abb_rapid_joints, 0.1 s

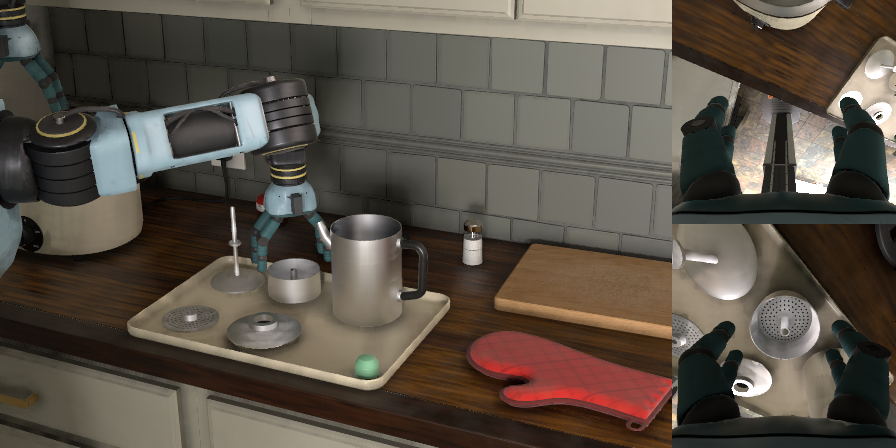R joints 104 68 -124 81 -81 69 -101, 485 -464 76, 0 0 -100, 35 -94 0, 101, tips 19 -59 131, 19 58 131, -19 58 131, -19 -58 131. L joints 114 0 -95 55 -68 100 -34, 514 -23 335, 0 0 -100, 0 -100 0, 112, tips 19 66 131, 19 -66 131, -19 -66 131, -19 66 131. Torso joints 813. Camera -1110 -629 773, 93 5 -37, 4 -100 -3
T_ROB_R: MoveAbsJ [103.6,68.0,-124.3,80.6,-81.1,69.5,-101.1], vmax, fine, tool0;
T_ROB_R: g_MoveTo 100.6;
T_ROB_R: Set_thumb [18.6,-58.8,130.9];
T_ROB_R: Set_index [18.6,58.0,131.4];
T_ROB_R: Set_middle [-18.6,57.9,131.5];
T_ROB_R: Set_ring [-18.6,-58.0,131.5];
T_ROB_L: MoveAbsJ [113.9,0.4,-94.9,55.3,-67.6,99.7,-34.2], vmax, fine, tool0;
T_ROB_L: g_MoveTo 111.7;
T_ROB_L: Set_thumb [18.6,66.1,131.0];
T_ROB_L: Set_index [18.6,-66.1,131.0];
T_ROB_L: Set_middle [-18.6,-66.1,131.0];
T_ROB_L: Set_ring [-18.6,66.1,131.0];
Set_torso [813.2];

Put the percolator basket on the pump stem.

T_ROB_R: MoveAbsJ [102.7,67.5,-124.4,79.9,-80.9,68.6,-101.3], vmax, fine, tool0;
T_ROB_R: g_MoveTo 95.3;
T_ROB_R: Set_thumb [18.6,-52.8,131.9];
T_ROB_R: Set_index [18.6,54.0,131.4];
T_ROB_R: Set_middle [-18.6,53.9,131.5];
T_ROB_R: Set_ring [-18.6,-54.0,131.5];
